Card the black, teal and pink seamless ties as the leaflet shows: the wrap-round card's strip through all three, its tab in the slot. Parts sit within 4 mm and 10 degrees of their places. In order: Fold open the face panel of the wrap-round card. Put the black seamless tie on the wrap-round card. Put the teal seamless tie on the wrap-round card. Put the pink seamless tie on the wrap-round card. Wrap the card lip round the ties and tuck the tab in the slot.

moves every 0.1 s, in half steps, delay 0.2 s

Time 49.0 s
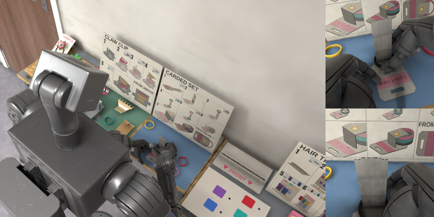C553 R520819434460578549580504560029t513511604i513567605m505537557r492534551l482534546e525771325 L502818422543584466452489413038t513496605i513426605m505464563r492466556l482468550e398774401

R506494494t500495500i500505500m500500501r500500501l500500501 L498500499
R520482486t500495500i500506500m500500503r500500502l500499502 L499492497
R534472476m500500504 L493478502499496502500i497501500
R543466468500498500500r500500502l501499502 L482462511500488500500
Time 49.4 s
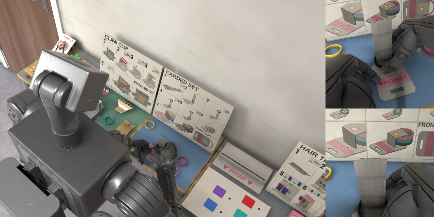C553 R520819434460578549580504560034t513507604i513570606m505537558r492534551l482534546e525771325 L502818422543584466452489413038t513496605i512426605m505464563r492466556l482468550e398774401

R531470460497494501500m500500502l501499502 L464454524502478501500i502500501
R505480453494486500500r500500502l500500501 L445458536503466499500i502500500
R479490450490480499500l500500501 L434464545504458499500e464492458
R460498450486476497500l500500501 L426470549505452498500
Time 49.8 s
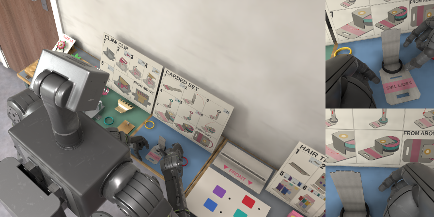C553 R526814429459578547579504561038t513505604i513574606m505537562r492534554l482533549e531768320 L499813425545584469459489409038t513496605i511426606m505464563r492466556l482468550e396774400

R450502453484472497500 L425472552506450500500
R448504455484472499500e531478490 L425474552506450500500
R450510460485474499500e525482494 L425478552506450500500
R459518467489480501500e518488498 L425482552506450500500
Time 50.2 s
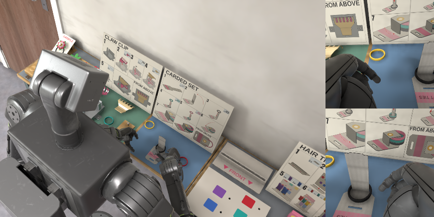C553 R520814421455582536571508570038t513504604i513574605m505537562r492534555l482533550e536764315 L488808433552584484483491402038t513496605i512426605m505464563r492466556l482468550e391772392

R471524475492486499500 L425486552506450500500e488492460
R483526482 L425492552506448500500e486492478
R493520489498496499500 L425498552507448498500e489492482
L427504551507448498500e488494492
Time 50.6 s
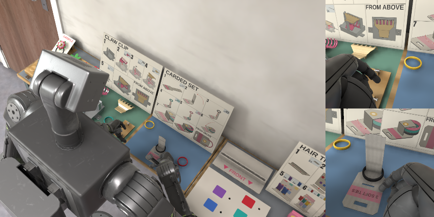C553 R514817415452584526563512577038t513504604i513574605m505537562r492534555l482533550e539762314 L477805442554584500510494401038t513496605i512426605m505464563r492466556l482468550e388771384

R499506497 L427508551506450500500e493496496
L429510552506450500500e502500494
L429512554506450500500e506502496
L429514552506450500500e506504500
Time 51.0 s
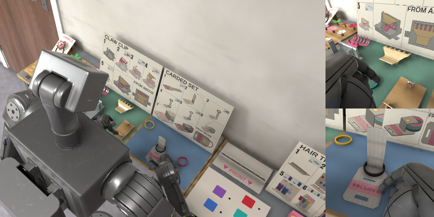C553 R513818415452584526562512578039t513504604i513574605m505537562r492534555l482533550e539762314 L465805451552584518537497407038t513496605i512426605m505464563r492466556l482468550e386770383

Ri499500500 L438512546506456500500e504504508
L448510539504462499500e508504507
Ri498500500 L463506527504474501500
L478504516502484501500
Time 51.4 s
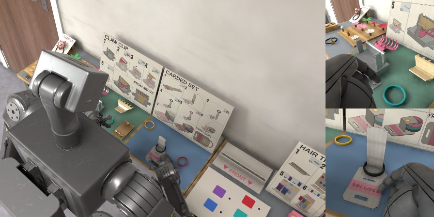C553 R513818415452584526562512578039t513504604i514574605m505537562r492534555l482533550e539762314 L454807460546582533560499420038t513496605i512426605m505464563r492466556l482468550e386770383

hold
hold
hold
Ri498500499
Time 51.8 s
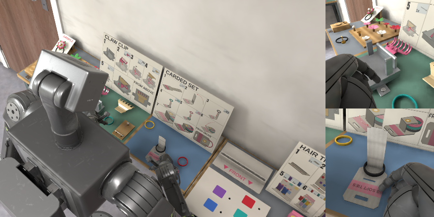C553 R513818415452584526562512578039t513504604i513574606m505537562r492534555l482533550e539762314 L451808463543582538567500426038t513496605i512426605m505464563r492466556l482468550e387770383

hold
hold
Ri498500500
L503500499
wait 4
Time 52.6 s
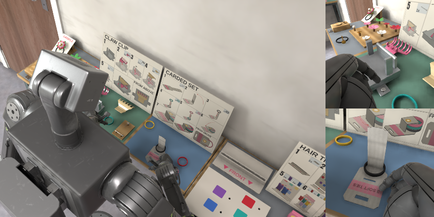C553 R513818415452584526562512578039t513504604i513574605m505537562r492534555l482533550e539762314 L451808463542582538567500426038t513496605i512426605m505464563r492466556l482468550e388770383

L498498499
Ri498500501
hold
R499504497497500501500 L498498499
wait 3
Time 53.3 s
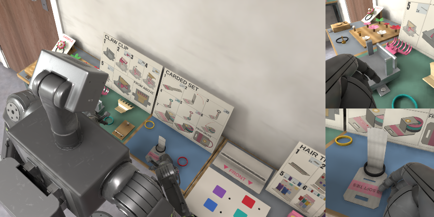C553 R513818415452584526562512578039t513504604i513574606m505537562r492534555l482533550e539762314 L451808463542582538567500426038t513496605i512426605m505464563r492466556l482468550e388770383

Ri498500499 L510518508i501501500
L519538517t500496500i501506500m500500499r500500499
L528552522t500499500i500502500e524514536
L531556526t500498500i500503500e517512548
L526550522i500498500e513508547
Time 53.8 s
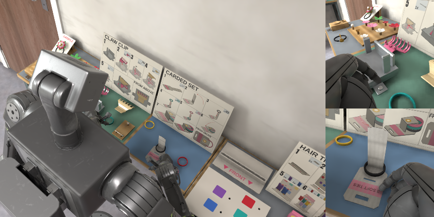C553 R513818415452584526562512578039t513504604i513575605m505537562r492534555l482533550e539762314 L452811465542582538567500426035t513494605i513429605m505464562r492466556l482468550e389771384

L519540519
L511524510
hold
hold
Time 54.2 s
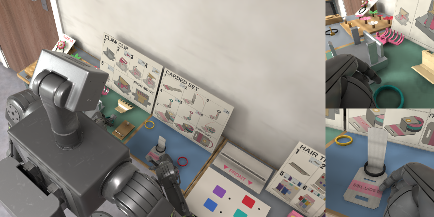C553 R513818415452584526562512578039t513504604i512574605m505537562r492534555l482533550e539762314 L456819468542582538567500426034t513493605i513429605m505464562r492466555l482468550e392773391

Lt499498500i500503500
Ri498499500 Lt499496500i500505500
hold
Lt499496500i500505500
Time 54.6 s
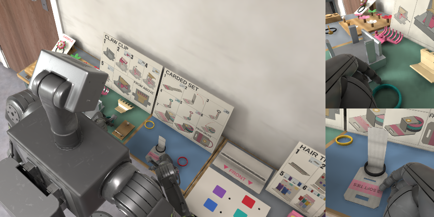C553 R513818414452584526562512578039t513504604i512575605m505537562r492534555l482533550e539762314 L457820468543582538567500426034t514492605i513429605m505464562r492466555l482468550e393773392

Ri498498500 Lt499496500i500505500
Lt499496500
Li499503500
Lt498496500
hold
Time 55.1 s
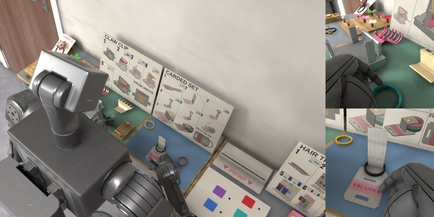C553 R513818415452584526562512578039t513504604i512575605m505537562r492534555l482533550e539762314 L457820468543582538567500426030t514491605i513433605m505464562r492466555l482468550e393773392

Lt499497500i500503500
Lt499492499i500508499m500500498r500500498l500499499
Lt499490499i500510499m500500497l500500498
Lr500500497l501500498
Ri499498500 Lt499491499i500510499m500500497l501500498
Li501510499m500500497r500500498l501500498
hold
Lt499491499m500500497r500500498l500500498
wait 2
L498480499498506499500t499492499i500509499m500499498r500499498l500499498
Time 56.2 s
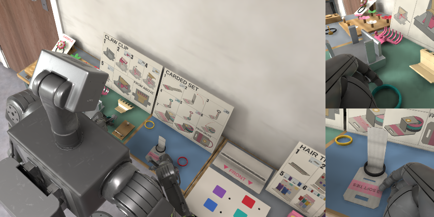C553 R513818415452584526562512578039t513504604i513574605m505537562r492534555l482533550e539762314 L457820469542582538567500426026t514488605i513435605m505463555r492467551l483467545e393773392

L501456498499512497500t499494499i500508499m500499499l500499499
L513430494499522496500i500507499m500499500
L531420483501530492500t500495500i500505500m500500502r500499500
L558428471499538489500r500499501l500500501e475492523
L579444460499542489500m500501502e489496526
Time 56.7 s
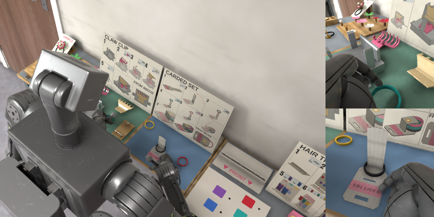C553 R513818415452584526562512578038t513504604i513574605m505537562r492534555l482533550e539762314 L458815468545582535563499422027t513489604i513435605m505463554r492466549l482466544e390772392

L595458452499546489500i501505499r500500501l500500502e500500530
Ri498498500 L602464448499546489500m500500501e511504529
Ri498498501 L605468447499548489500t501495499m500500501r500500501
L605468447499548489500
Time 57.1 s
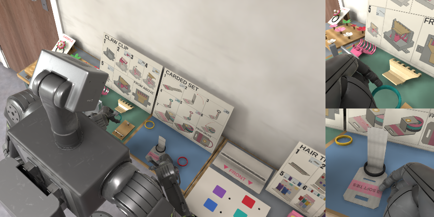C553 R513818415452584526562512578039t513504604i513574605m505537562r492534555l482533550e539762314 L469804463556579524545496411027t513489605i512435606m505463556r492465550l482466545e388771396

L605470447499548489500m500500501
L605470447499546489500e534506541
L607470448498546489500
Ri498499499 L607472448498546489500
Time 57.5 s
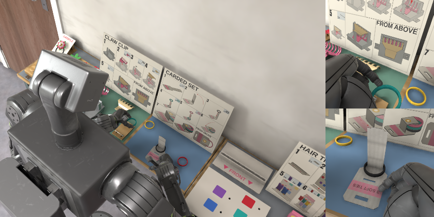C553 R513818415452584526562512578038t513504604i513574606m505537562r492534555l482533550e539762314 L486799453564576509520494402027t513489604i513435605m505463557r492465551l482466546e392772400

L609478449498546489500
L607486448499544489500
L594494454499536491500e553502535
L574500462500528494500e543500529
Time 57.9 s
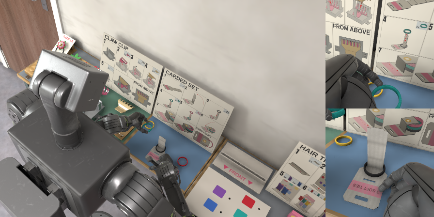C553 R513818415452584526562512578038t513504604i512574606m505537562r492534555l482533550e539762314 L503795444568573491495493400027t513489604i513435605m505463558r492465551l482466546e399773407

L546500476499518496500
hold
hold
Ri499500500
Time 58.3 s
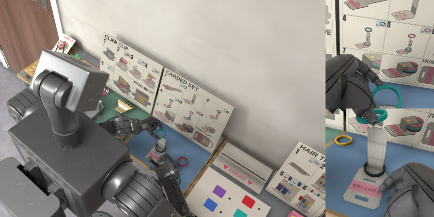C553 R513818415452584526562512578038t513505604i512574605m505537562r492534555l482533550e539762314 L516794438568570479478493403027t513489604i513435605m505463558r492465551l482466546e407774411

hold
hold
L498512499498502499500
Ri498499500 L496522499
L499524497498502499500
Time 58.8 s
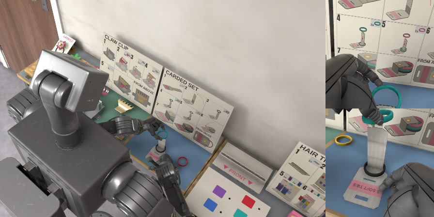C553 R513818415452584526562512578038t513505604i513574605m505537562r492534555l482533550e539762314 L518794437569569478476493403027t513489604i513435605m505463558r492465551l482466546e408774412

L502516494500502500500
L504512495504502508500
L504510495510500514500
L503516497512500519500
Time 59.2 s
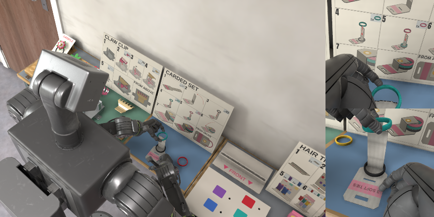C553 R513818415452584526562512578038t513505604i513574605m505537562r492534555l482533550e539762314 L518797437569569477475492404027t513489604i513435605m505463558r492465551l482466546e407774412

L503524497514500520500
Ri498500500 L501542498509500516500
L499558497
L497570497
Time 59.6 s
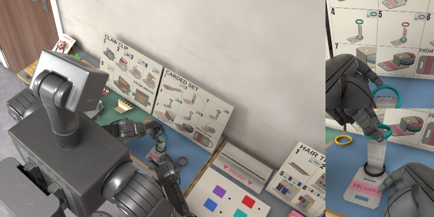C553 R513818415452584526562512578038t513505604i513574605m505537562r492534555l482533550e539762314 L518800436562576481475496403027t513489604i513435605m505463558r492465551l482466546e410774411

L495574496e502502488
L495566496e501502490
L495550496e501502492
L497532497e502502494
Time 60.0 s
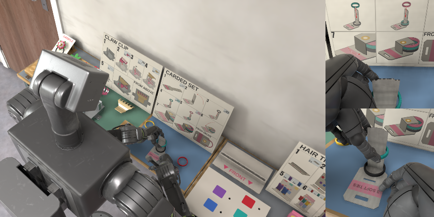C553 R513818415452584526562512578038t513505604i513574605m505537562r492534555l482533550e539762314 L518811436559579482475497403027t513489604i513435605m505463558r492465551l482466546e411775409

Le501500496
hold
hold
hold
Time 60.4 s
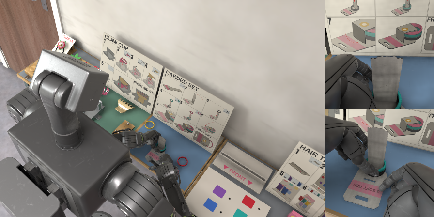C553 R513818415452584526562512578038t513505604i513574605m505537562r492534555l482533550e539762314 L518817436559579482475497403027t513489604i513435605m505463558r492465551l482466546e411775408

Lt501497500i500503500
Lt500499500i500501500
Lt500501500i500499500
Ri498500499 Lt500501500i500499500
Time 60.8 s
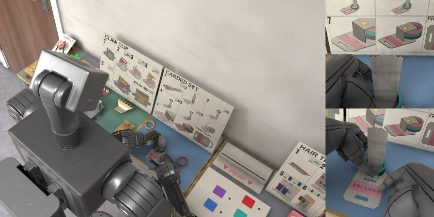C553 R513818415452584526562512578038t513505604i513574605m505537562r492534555l482533550e539762314 L518817436559579482475497403027t514489604i513435605m505463558r492465551l482466546e411775408

Lt500502500i500498500
hold
L496496501t500502500i500498500
R498494499 L485486507t499505500i500493500m500500502r500500502l500500501
R498484499i498499500 L471476517m500500503r500501503
